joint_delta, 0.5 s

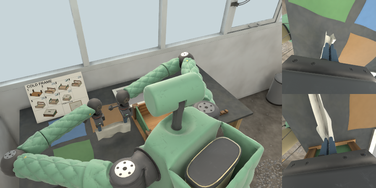R joints 91 45 -104 128 82 -79 12, 580 -119 137, 0 0 -100, 95 -32 0, 4. L joints 81 37 -91 119 -100 87 -27, 637 51 136, 0 0 -100, 95 -32 0, 4. Torso joints 700. Base. Camera -295 489 1235, 58 -51 -63, -67 -74 -3

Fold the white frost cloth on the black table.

R493493497495493503503501 L495505497498493496494496 B500500500
